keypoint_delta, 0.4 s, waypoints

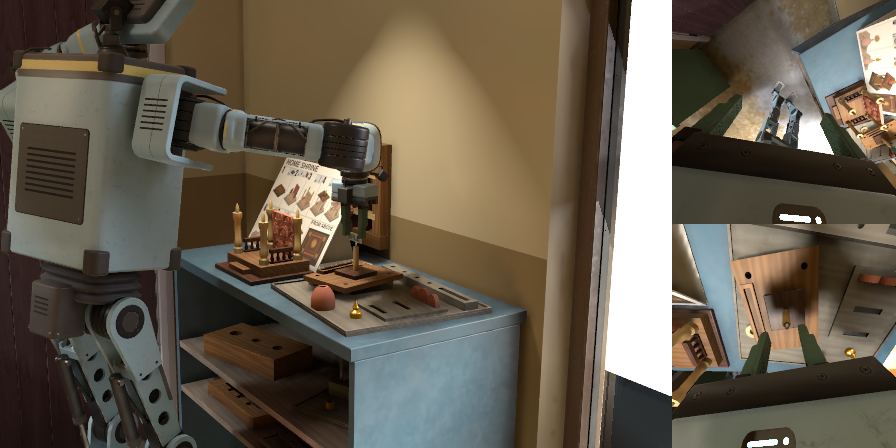R 46 459 2065, 0 100 -1, 73 0 -68, 39. L -547 190 2415, 0 100 0, 99 0 -17, 110. Base. Camera 610, 0 21 98, 100 0 0

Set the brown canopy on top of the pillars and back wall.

R505570497499501502500501502 L500500500
